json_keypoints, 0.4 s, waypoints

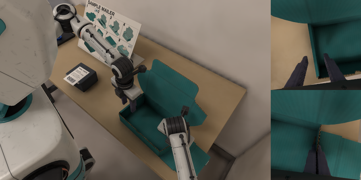R 485 -214 18, 30 6 -95, 21 -98 0, 2. L 415 25 79, 8 1 -100, 9 -100 0, 48. Base. Camera 144 -365 790, 39 49 -78, 78 -62 0
{"right": {"points": [450.1, -221.2, 132.2, 483.1, -202.9, 17.8, 487.9, -224.6, 17.8]}, "left": {"points": [405.9, 23.2, 199.1, 418.5, -9.0, 79.3, 412.3, 58.3, 79.6]}, "base": [0.0, 0.0, 0.000]}

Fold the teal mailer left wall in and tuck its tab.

{"right": {"points": [450.4, -220.4, 122.8, 479.1, -190.3, 7.7, 489.4, -237.4, 8.0]}, "left": {"points": [407.0, 23.6, 160.4, 419.1, 11.1, 40.9, 415.4, 38.5, 40.8]}, "base": [-0.1, 0.2, 0.001]}
